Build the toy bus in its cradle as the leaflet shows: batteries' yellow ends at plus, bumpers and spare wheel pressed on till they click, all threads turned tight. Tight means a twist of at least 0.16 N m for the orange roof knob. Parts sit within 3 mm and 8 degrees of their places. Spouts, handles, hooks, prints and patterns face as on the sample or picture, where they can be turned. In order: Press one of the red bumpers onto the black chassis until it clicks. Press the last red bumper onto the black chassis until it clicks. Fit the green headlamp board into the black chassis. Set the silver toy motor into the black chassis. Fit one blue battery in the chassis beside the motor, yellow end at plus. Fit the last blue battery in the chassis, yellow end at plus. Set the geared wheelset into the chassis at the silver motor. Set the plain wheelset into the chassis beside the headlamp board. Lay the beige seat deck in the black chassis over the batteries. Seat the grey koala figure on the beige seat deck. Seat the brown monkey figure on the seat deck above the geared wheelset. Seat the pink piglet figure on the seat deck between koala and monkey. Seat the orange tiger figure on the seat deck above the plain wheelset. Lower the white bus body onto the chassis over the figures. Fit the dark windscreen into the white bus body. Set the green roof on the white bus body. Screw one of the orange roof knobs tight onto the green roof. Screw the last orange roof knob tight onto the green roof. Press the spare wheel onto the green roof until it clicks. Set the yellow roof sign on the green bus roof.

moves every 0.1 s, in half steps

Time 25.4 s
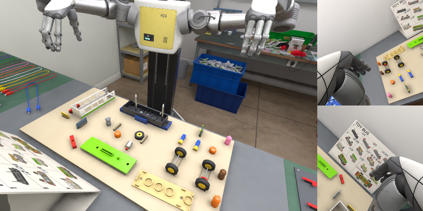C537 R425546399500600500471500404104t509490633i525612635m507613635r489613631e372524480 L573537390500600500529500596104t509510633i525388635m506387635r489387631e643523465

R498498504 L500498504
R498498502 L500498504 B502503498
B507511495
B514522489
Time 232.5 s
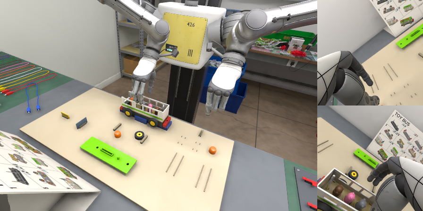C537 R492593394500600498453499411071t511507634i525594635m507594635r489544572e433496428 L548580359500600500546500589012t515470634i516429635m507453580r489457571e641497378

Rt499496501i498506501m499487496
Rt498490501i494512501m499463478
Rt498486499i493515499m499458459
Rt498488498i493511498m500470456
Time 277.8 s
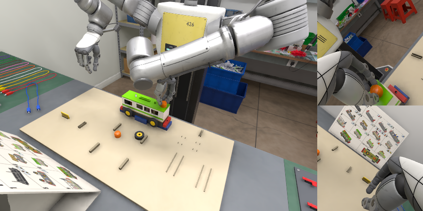C537 R432580419500600500454500411003t516537634i517565635m507547580r489544571e396494506 L510592385497600505423501436013t516465634i526434636m506439634r489453560e567513355

L504502502498610500500t500480494
L504502502498610500500t500480493e443476524
L504504502498610500500t500480493
L504504502498608500500t500480493e462454528
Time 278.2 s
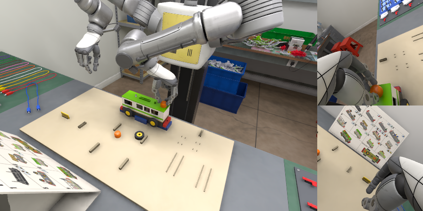C537 R432580419500600500454500411003t516537634i517565635m507547580r489544571e396494506 L511592385501600505401500512012t516465634i526434636m506439634r489453560e555509360

L504502500498608500500t500480493e472440532
L504502500498610500500t500480493
L504504500500610500500t500481493
L504504500500608500500t499481493e520468507
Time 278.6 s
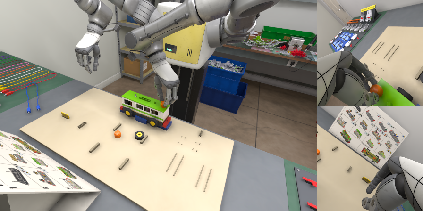C537 R432580419500600500454500411003t516537634i517565635m507547580r489544571e396494506 L512592385504600502441501581012t516465634i526433636m506439634r489453560e554498364

L504504500500608500500t499481493
L502504500500610500500t499480493e563486486
L502502500500610500500t499481493
L502504500500610500500t499481493
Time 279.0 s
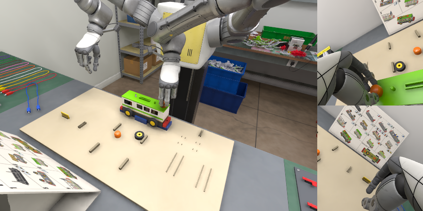C537 R432580419500600500454500411003t516537634i517565635m507547580r489544571e396494506 L512592384504600499518501598012t516465634i526434636m506439634r489453560e566493363

L502504500500610500500t499481493e614490489
L502504502500608502500t499480493
L504504502502608502500t499480494e619492505
L504504502502606500500t499481494
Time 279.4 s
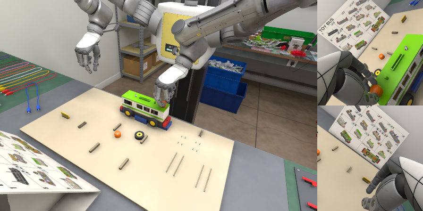C537 R432580419500600500454500411003t516537634i517565635m507547580r489544571e396494506 L511592384502600496578501563012t516465634i526434636m506439634r489453560e591490362

L504504502500586500500t499481494
L502504502500560502500t499481494i497514495
L502502502502530502500t499481494
L502502502502510500500t499481493
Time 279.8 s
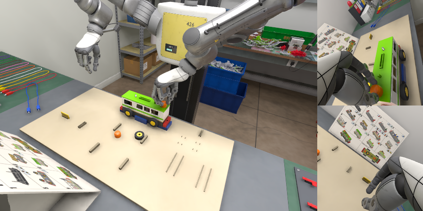C537 R432580419500600500454500411003t516537634i517565635m507547580r489544571e396494506 L511592383499600495599501512012t516465634i526434636m506439635r489453560e597484366

Lt499481493
Lt499481493
Lt499486496i498511497m500504498
L504502506506500500500t500495499i499504499m500502499
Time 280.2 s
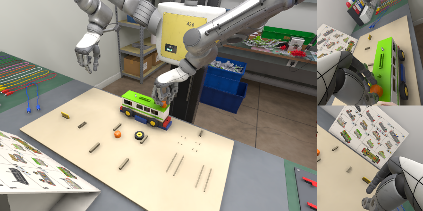C537 R432580419500600500454500411003t516537634i517565635m507547580r489544571e396494506 L511592384499600496599501511013t516465634i526433636m506439635r489453560e597484366

L502502506508500500500t500501500i500499500m500499500
L500500504506500498500
L502498506504496498500i500499500
L502494506502480500500t500500499i500499500m500498501
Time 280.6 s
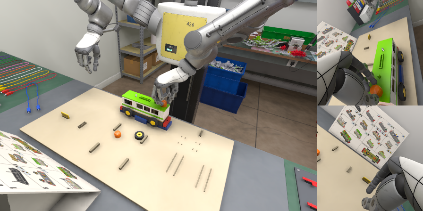C537 R432580419500600500454500411003t516537634i517565635m507547580r489544571e396494506 L511592384501600500599499512016t516467634i526432636m506438634r489453560e595481368

L502490504500458500500t500502500i500497500m500496501
L502488504500428500500t499506500i499494499m500490500r500501503e487532479
L500486502498404500500t499508500i499493499m501486499r500503506e443518483
L498490502498394500500t499505500i499496499r500503507e403508490
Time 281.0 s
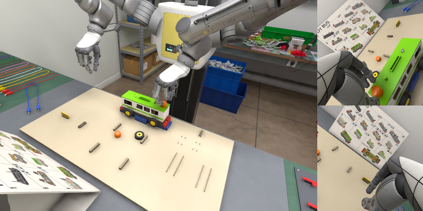C537 R433580419499600500454500411003t516537634i517565635m507547580r489544571e396494506 L512590384501600501576499565032t515473634i526425635m506425635r489455564e593487364

L498496502498390500500m501496500r500502507e378506498
L498498502498390500500m500501501
L500498502498390500500r500500503e380514511
L502498502498390498500m500502500
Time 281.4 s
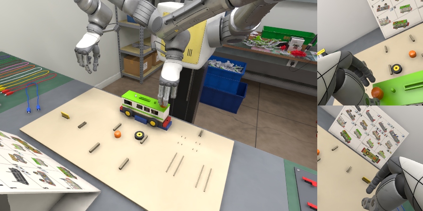C537 R432580419500600500454500411003t516537634i517565635m507547580r489544571e396494506 L511589384499600501503499600033t515474634i525425635m507424635r489457570e569489364

L502498502498392498500m500501500r500500501
L502500502498392498500e434530506
L502500502500390498500
L500500502500392500500
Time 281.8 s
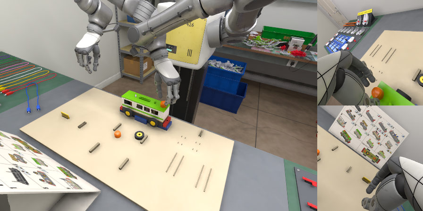C537 R432580419500600500454500411003t516537634i517565635m507547580r489544571e396494506 L511589384500600500430499571033t515474634i525425635m507425635r489457571e555495365

L502500500500392500500e483534491
L504500500500392500500
L502498500500392500500
L502500500502392500500
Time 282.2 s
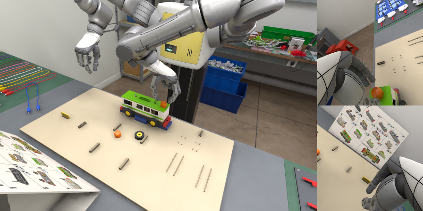C537 R432580419500600500454500411003t516537634i517565635m507547580r489544571e396494506 L511589384500600500400500497033t515474634i525425635m507425635r489457571e554502362

L504500500502394500500e539526478
L504498500500394502500
L504498500500392502500
L504500500502392502500
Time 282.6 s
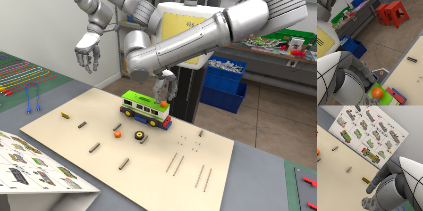C537 R432580419500600500454500411003t516537634i517565635m507547580r489544571e396494506 L511589384500600499426500433033t515474634i525425635m507425635r489457571e565507358

L504500500502392502500e583510483
L504498500500392502500
L504498502500392502500
L504500502500392502500
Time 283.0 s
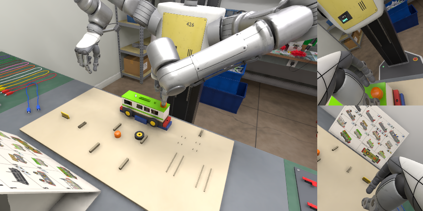C537 R432580419500600500454500411003t516537634i517565635m507547580r489544571e396494506 L511590384501600499508499400033t515474634i525425635m507425635r489457571e584507355

L504502502500392504500
L502506502500392504500e587476517
L502508502500396504500
L502510502500418502500
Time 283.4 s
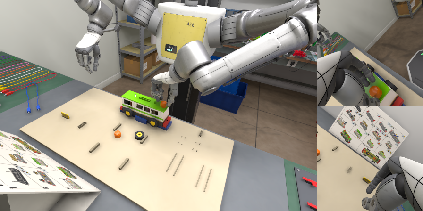C537 R433580419500600500454500411003t516537634i517565635m507547580r489544571e396494506 L511592384501600500576499435033t515474634i525425635m507425635r489457571e602502358

L502510502500442502500
L502506502498470502500
hold
hold
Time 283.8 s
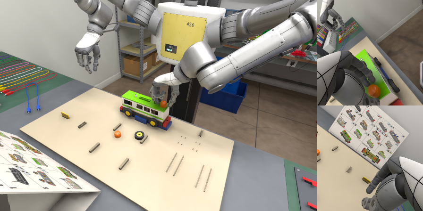C537 R432580419500600500454500411003t516537634i517565635m507547580r489544571e396494506 L511593384500600500587500450033t515474634i525425635m507425635r489457571e604497361

hold
L502496502500500502500t500497500i500502500m500504500
L500496502t501495500i500504500m500505500
Lm500505500
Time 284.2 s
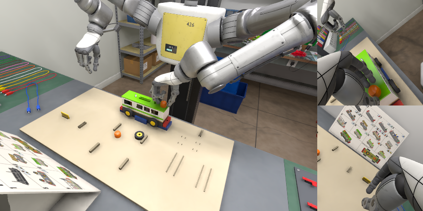C537 R433580419500600500454500411003t516537634i517565635m507547580r489544571e396494506 L511593384500600500587500451026t515471634i525428635m507429635r489457571e604498361

Lt501496500i500504500m500505500
Lt501497500i500504500m500505500
L502498502500504500500t501497500i500504500m500505500
L502498502500520500500t501497500i500504500m500500499
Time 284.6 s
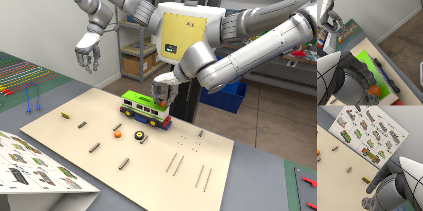C537 R432580419500600500454500411003t516537634i517565635m507547580r489544571e396494506 L511592384500600500585500448019t516468634i525432635m507433636r489457571e604498361

L502500500500542500500t500501500i500504500m500500499
L502500500500572500500t500499500i501500500m500502499
L502500500500596500500t501492498i500503499m500506499r500500499
L502500500500606500500t501484495i499507497m500509497r500500497
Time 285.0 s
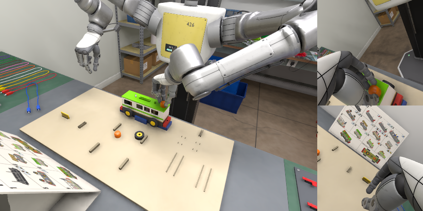C537 R432580419499600500454500411003t516537634i517565635m507547580r489544571e396494506 L511592384499600500542500409016t516465634i526433635m507434635r489457570e598507356

L500500502500608500500t502481494i498509497m500511496
L500502502500608498500t501483494i498509497r500500497e395514492
L502502502498608498500t501483494r500500497
L502502502498608498500t501483494r500500497
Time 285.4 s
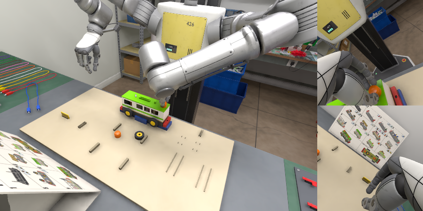C537 R432580419500600500454500411003t516537634i517565635m507547580r489544571e396494506 L511592384499600501463500407014t516465633i525434635m507434635r489456566e579510354

L502502502498608498500t501483494r500500497
L502504502498608498500t501483494r500499497e409490522
L502504502498608500500t501483495r500499497
L502504502498608500500t501482495r500499497
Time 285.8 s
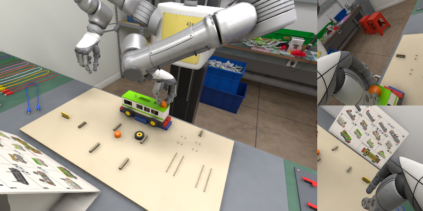C537 R432580419500600500454500411003t516537634i517565635m507547580r489544571e396494506 L511593384499600502407500463014t516465634i525434635m507435635r489456562e561508358

L502504502498608500500t501482495r500499498e443476526
L502504502496608500500t501482494
L502504502496608500500t501482494m499511495r500498499
L502504500498608500500t501482494
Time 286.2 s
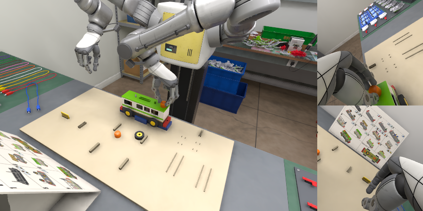C537 R432580419500600500454500411003t516537634i517565635m507547580r489544571e396494506 L511593384500600501409500542014t516465634i525434635m507434635r489454561e552502363

L502504500498608500500t501483494e495468516
L502504500498608500500t501483494i499507498
L504504502500608500500t501483494
L504504502500610500500t501483494e542468499
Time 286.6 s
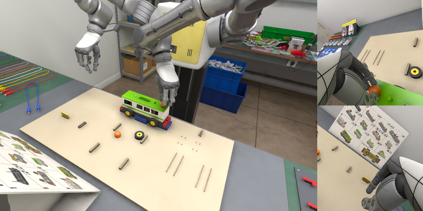C537 R432580419500600500454500411003t516537634i517565635m507547580r489544571e396494506 L511593384501600500458500591014t516465634i526434635m507435635r489453560e555496365

L504504500500610502500t500483494
L502504502500608502500t500482495
L504504502500608502500t500482494e597484488
L504504502500608502500t500482494
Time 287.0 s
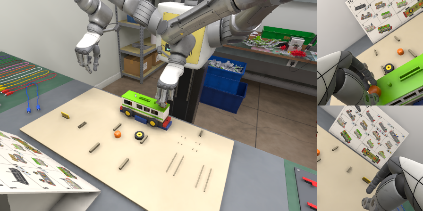C537 R432580419500600500454500411003t516537634i517565635m507547580r489544571e396494506 L511593384501600499546500589014t516465634i526434635m506435635r489453560e572490363

L504504502500610500500t500482494e620490495
L504504502502610500500t500482494
L504504502502606502500t500482494e575474519
L504504502502584502500t500482494
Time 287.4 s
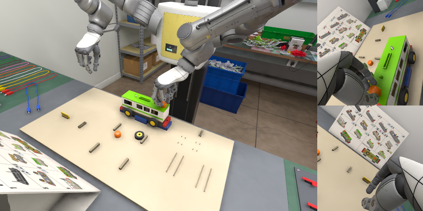C537 R433580419500600500454500411003t516537634i517565635m507547580r489544571e396494506 L511593384501600499595500530014t516465634i526434635m507435635r489453560e593485365

L504504502502558502500t500482494
L504504502502530502500t500482494
L504504502502510502500t500482494
Lt500482494
